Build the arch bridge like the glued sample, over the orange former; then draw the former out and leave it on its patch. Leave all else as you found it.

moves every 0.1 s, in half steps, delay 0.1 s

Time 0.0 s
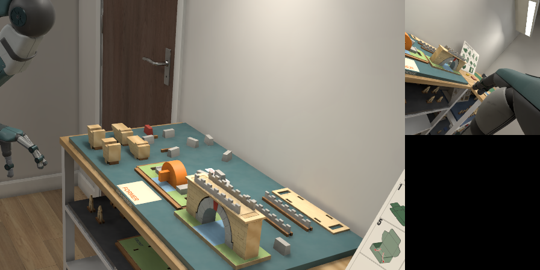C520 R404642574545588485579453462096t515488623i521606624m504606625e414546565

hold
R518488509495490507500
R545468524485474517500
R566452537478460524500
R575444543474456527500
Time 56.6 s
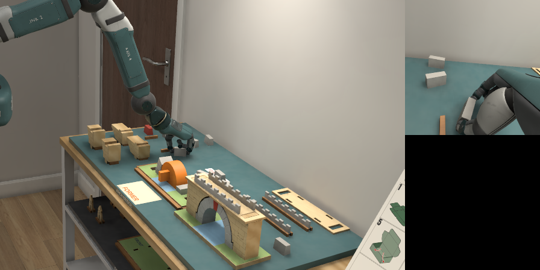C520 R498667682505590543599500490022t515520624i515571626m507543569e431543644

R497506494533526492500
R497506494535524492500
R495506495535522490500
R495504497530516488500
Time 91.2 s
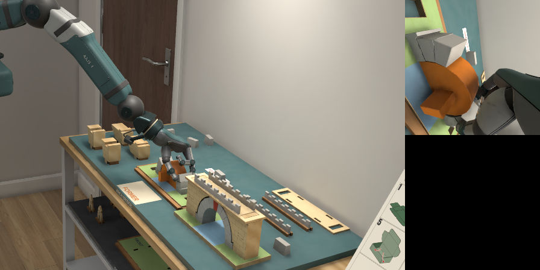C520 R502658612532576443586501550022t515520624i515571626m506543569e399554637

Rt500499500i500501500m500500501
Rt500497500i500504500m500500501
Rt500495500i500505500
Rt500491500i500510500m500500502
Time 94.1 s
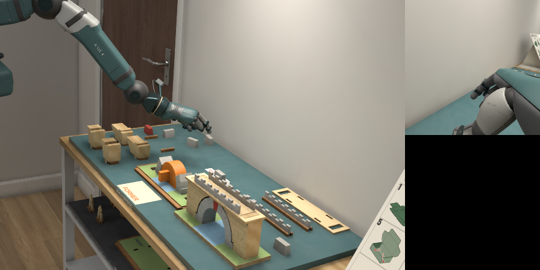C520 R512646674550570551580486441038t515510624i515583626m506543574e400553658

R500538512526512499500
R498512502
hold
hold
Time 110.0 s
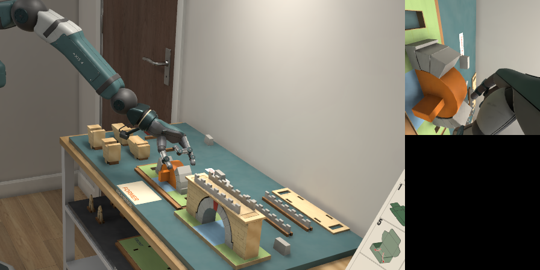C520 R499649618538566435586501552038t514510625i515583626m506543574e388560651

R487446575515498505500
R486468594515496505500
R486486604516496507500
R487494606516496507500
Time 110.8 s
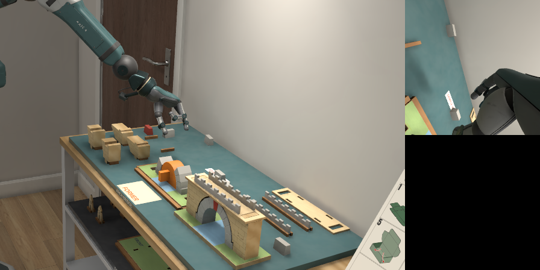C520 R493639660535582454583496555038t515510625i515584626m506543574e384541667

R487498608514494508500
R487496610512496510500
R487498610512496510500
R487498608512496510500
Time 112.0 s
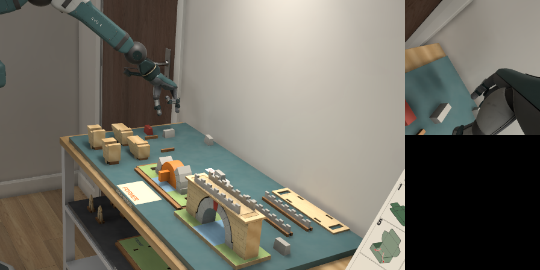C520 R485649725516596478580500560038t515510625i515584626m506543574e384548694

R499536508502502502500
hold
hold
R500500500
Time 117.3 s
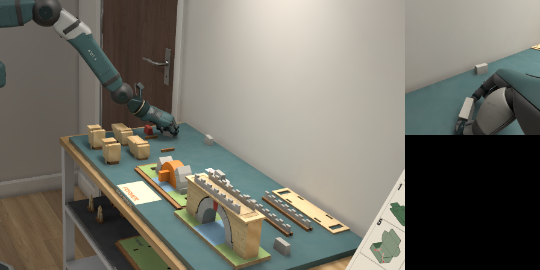C520 R487668726529576558589500455023t516518624i515570626m507544569e389563692

R498494498510504488500
R500484500491494494500
R500482502472482493500
R501486504457472489500
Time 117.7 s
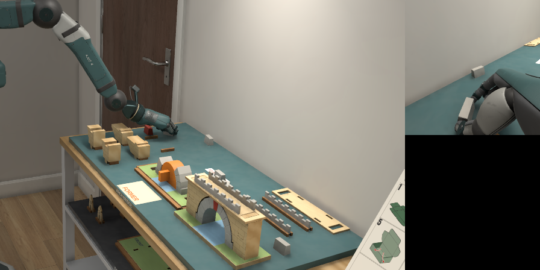C520 R487666726538568562587496451023t516518624i515570626m507544569e389564692

R501486508451468488500
R501488508449466489500
R499490508449464489500
R499490508449464489500t499504500
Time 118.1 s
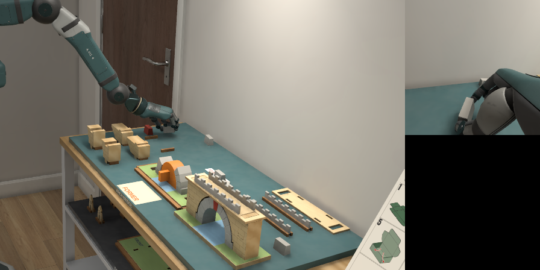C520 R487664726532582547594478473023t516518624i515570626m507544569e388561693

R499490508449464489500
R499492508449464487500
R499498508451464486500
R497502509451464486500
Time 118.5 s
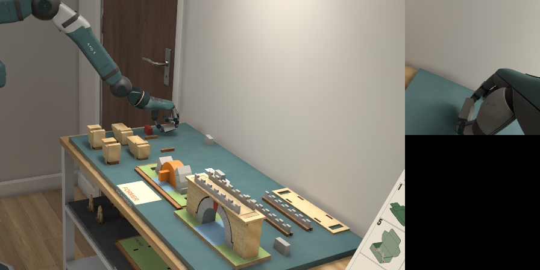C520 R487663727532593517593466515023t515518624i515570626m507544569e387559694

R497504507451464486500
R495506507451464486500
R495508507451462486500
R495510507451462486500
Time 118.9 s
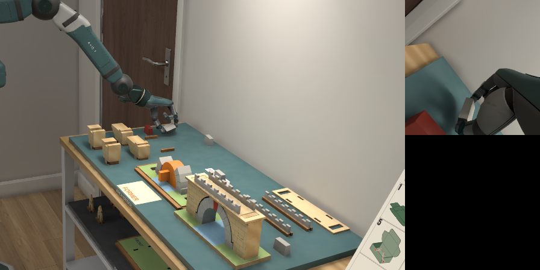C520 R487664727540591492580469551023t515518624i515570626m507544569e387559696

R495510505451464486500
R494510503452464484500
R494508503455466486500
R496510503461470489500
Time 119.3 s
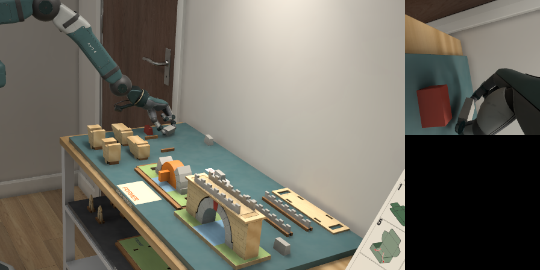C520 R486665728555579473559486579023t515518624i515570626m507544569e386560698

R498512502476482492500
R500514500492494499500
R502508500504506511500
R504500499512514522500
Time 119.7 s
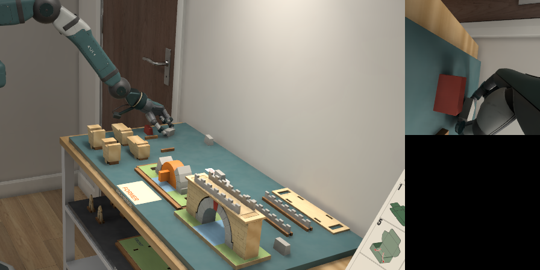C520 R486668728563570467547500589023t515518624i515570625m507544568e386562699

R506496499517520525500
R506498499517522525500
R504498499517524525500
R504498497518524523500
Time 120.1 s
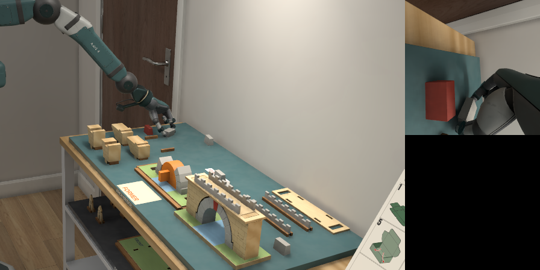C520 R487668728545583468558500582023t515518624i515570625m507544568e387563698

R506498497518526521500
R506498497518528519500
R504498497519528517500
R504500497519528517500
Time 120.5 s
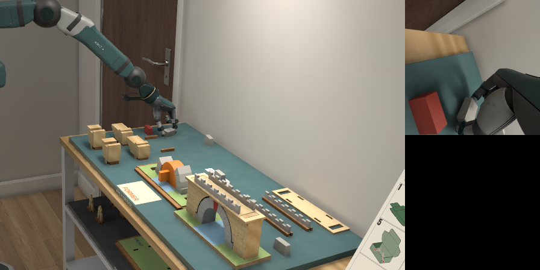C520 R487668728525593474573500569023t515518624i515570625m507544568e387565698

R503498495519530515500
R503498495521530513500
R503500495520530511500
R503500495520530511500
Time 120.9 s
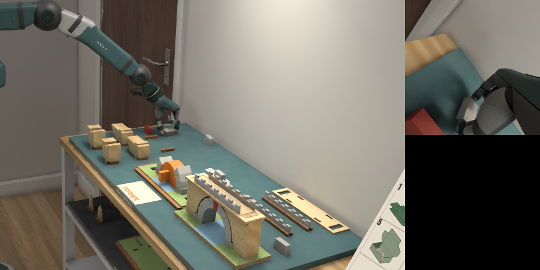C520 R487668728509598484586500551023t515518624i515570625m507544568e388568696

R503500495520530509500
R501500496519530507500
R501500496519530507500
R501500496519528505500t501503500i500497500
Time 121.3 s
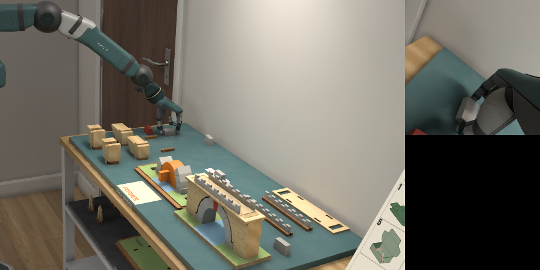C520 R487668727500600498596500530023t515518624i515570625m507544568e388568695

R499500496513516502500t500501500i500499500
R500500498t500499500i500501500
R500500498500500500500t500497500i500503500
Rt500495500i500505500
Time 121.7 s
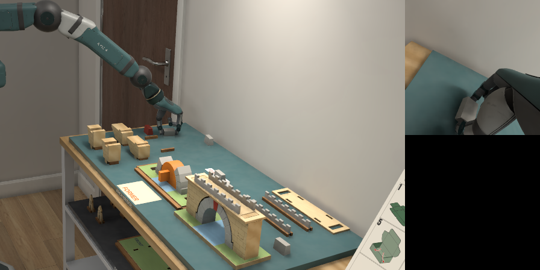C520 R487668727499600508599500517024t515518624i515571626m507543568e389568695

Rt500490500i500513500m500500503
Rt500495500i500510500m500500504
Rm500500504
Rm500500503
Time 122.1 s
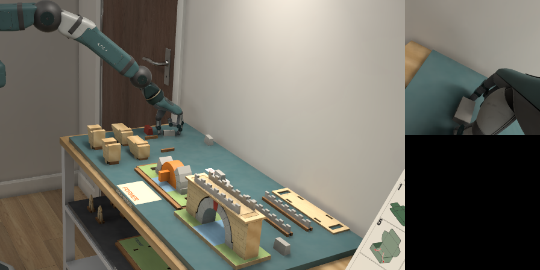C520 R487668727499600507599500517037t514510624i515581626m507543571e389568695

hold
hold
hold
R497500507494490499500
R496500513489482498500t500505500i500496500m500500501
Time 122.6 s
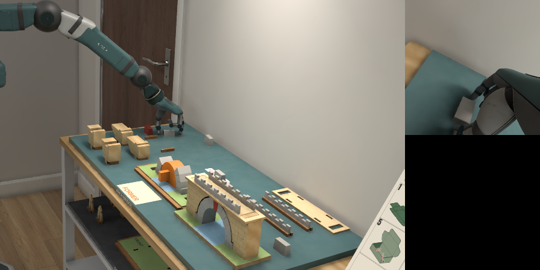C520 R487668727499600507598500518037t515511624i515583626m507543574e389568695

R498498511493488497500
R499498504498496498500i500496500
Rt500504500i500494500
Rt500504500
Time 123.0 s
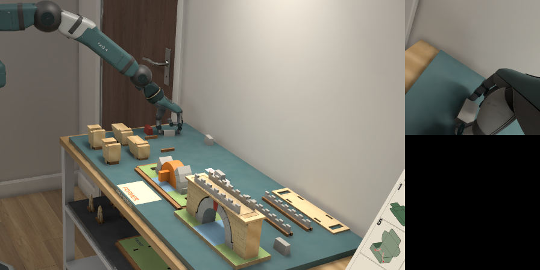C520 R487668729500600502597500525031t515515624i515579626m507543574e388568696

Ri500494500
Rt500504500i500493500
Rt500504500i500493500
Rt500504500i500493500
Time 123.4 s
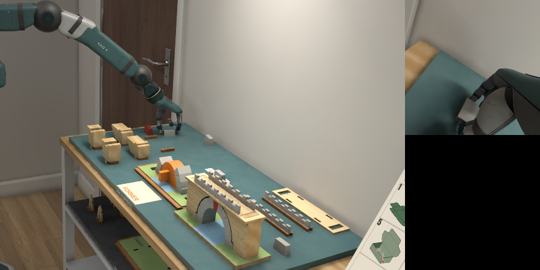C520 R487668729500600502597500525024t515519625i515572626m507543574e388568696

Rt501503500i501495499m500500499
Rt501504499m500500497
hold
R500496498t500504499m500500497
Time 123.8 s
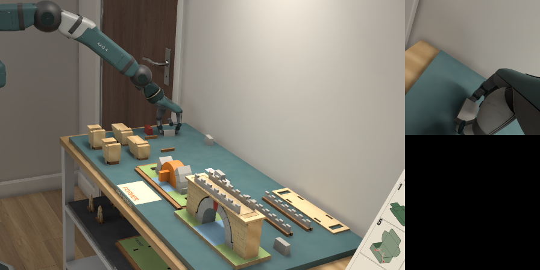C520 R487668729500600502597500525023t515519625i515570626m507543573e388568696

R499482494498498498500m500500497
R501466484497496496500
R504464453493494493500
R506468422488492490500
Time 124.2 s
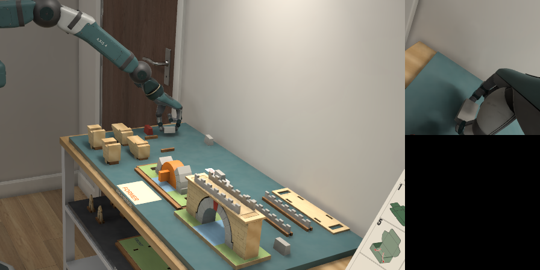C520 R487663726502600500596498527023t515519624i515570626m507543569e388564695

R507474403483492487500
R508480397483492487500
R510482395481492487500
R509482393479492487500
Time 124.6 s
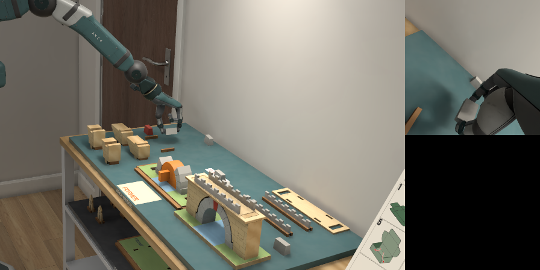C520 R489658705512599489594493533023t515519624i515570626m507543569e388555687

R509484393479492487500
R510482395479494487500
R510484395478494490500
R509484393478494490500
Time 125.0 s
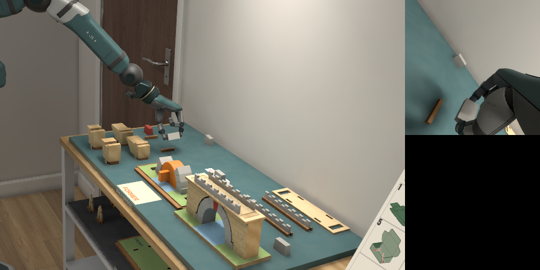C520 R492654681522594475591490540023t515519624i515570626m507543569e387550677

R509484393478494490500
R509484393476496490500
R509484393476496492500
R509486393474496492500
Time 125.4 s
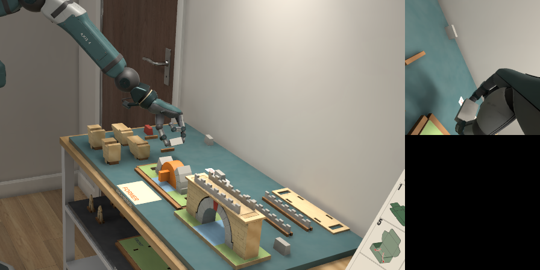C520 R494650658530587460589490545023t515519624i515570626m507543569e387549668

R509486393474496492500
R510486395474496492500
R508486399475496494500
R508490407475496496500
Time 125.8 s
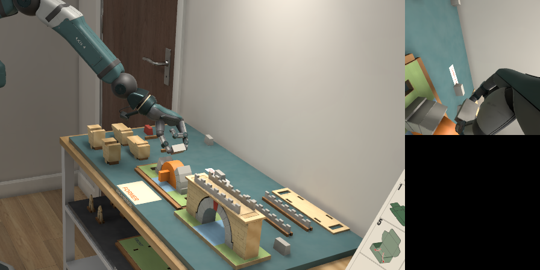C520 R497647635536576445587495550023t515519624i515570626m507543569e387550659

R507494426481498495500
R505500446487500496500
R505504469
R503510483496500501500
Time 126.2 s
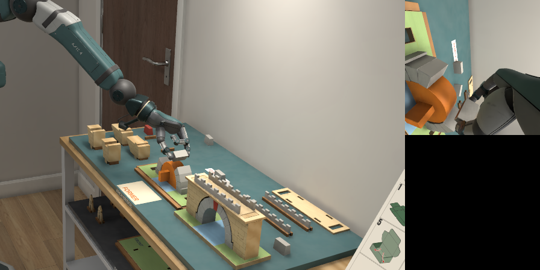C520 R498646621538567437586499551023t515519624i515570626m507543569e386554653

R501510492498500500500
hold
R500500500
hold
hold
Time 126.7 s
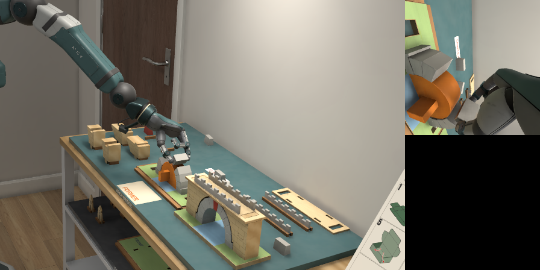C520 R499647619538567436586500551023t515519624i515570626m507543569e387556652

R502508498
R501514496
R503516495500500498500
R503512495
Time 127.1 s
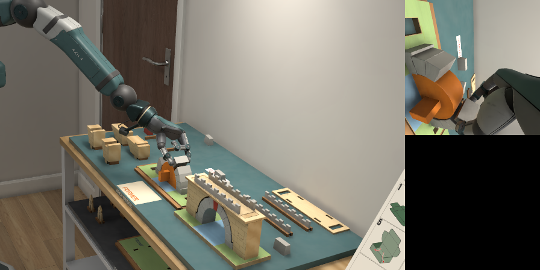C520 R499649618538567436586500551023t515519624i515570626m507543569e387557652

R501508496
R500506498
hold
hold
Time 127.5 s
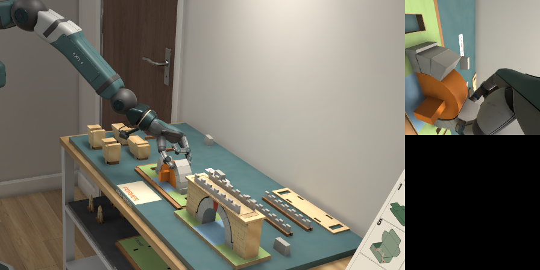C520 R499651618538566436586500551023t515519624i515570626m507543569e388560652

hold
R500500500500500500500t501502500i500498500
Rt499500500i500499500
Rt500498500i500502500
Rt500496500i500504500
Rt500491500i500512500m500500501
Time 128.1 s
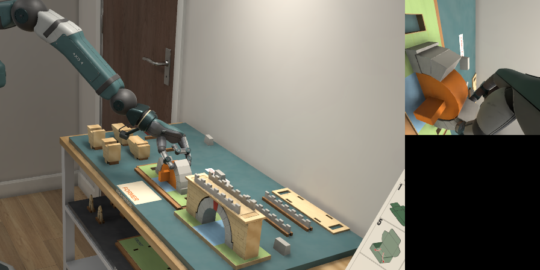C520 R499651618538566436586500551024t515518624i515571626m507543569e388560652

Rt500493500m500500503
Rt500497500i500507499m500500504
hold
R497492505t500499500i500502500m500500502
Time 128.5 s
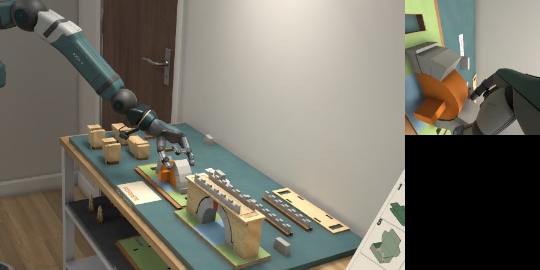C520 R499651618538566436586500551037t515511624i515582626m507543572e388560652

R492480514500498500500
R483466528502498502500i500501500
R471454544509500503500
R460454560513500506500
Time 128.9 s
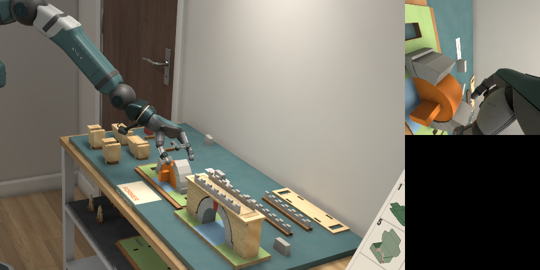C520 R498647621539567437586499552038t515510624i515584626m507543574e387554653

R452460572516500507500
R447468579516500507500
R445472581516500509500
R447472581516500509500
